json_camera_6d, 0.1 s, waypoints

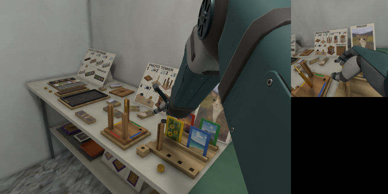R 60 52 748, -55 35 76, 72 -27 64, 39, tips 15 20 124, 22 74 126, 4 74 125. Base. Camera 535, 5 -92 -39
{"arm": {"position": [0.060, 0.052, 0.748], "rotation": [-0.429, -0.898, 0.103, 0.718, -0.269, 0.642], "gripper": 0.039, "thumb": [0.015, 0.020, 0.124], "index": [0.022, 0.074, 0.126], "middle": [0.004, 0.074, 0.125]}, "base": [0.000, 0.000, 0.000]}

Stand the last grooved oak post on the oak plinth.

{"arm": {"position": [0.057, 0.052, 0.749], "rotation": [-0.441, -0.892, 0.098, 0.714, -0.283, 0.640], "gripper": 0.039, "thumb": [0.015, 0.019, 0.124], "index": [0.022, 0.074, 0.126], "middle": [0.004, 0.074, 0.125]}, "base": [-0.021, 0.000, -0.002]}
